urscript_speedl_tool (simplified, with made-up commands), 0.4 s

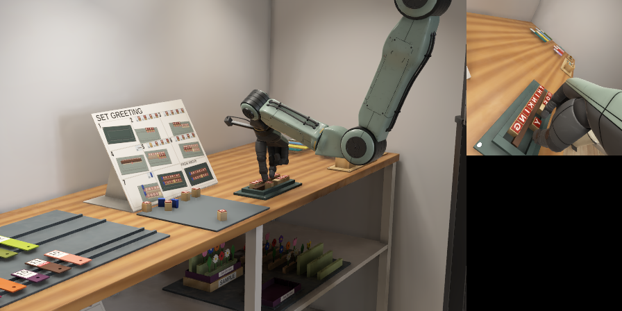R 116 507 2182, 1 100 0, 50 -1 87, 14, tips 19 33 149, 21 79 150, 8 53 89, -13 49 80. Base. Camera 1419, 0 20 98, 100 -1 0

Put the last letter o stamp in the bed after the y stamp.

speedl(in_tool([-0.014, -0.136, -0.025, -0.02, -0.04, -1.06]), a=5)
rq_move(224)
set_thumb([0.000, 0.000, 0.000])
set_index([0.000, 0.000, 0.000])
set_middle([0.000, 0.000, 0.000])
set_ring([0.000, 0.000, 0.000])
set_base([0.000, 0.000, 0.000])
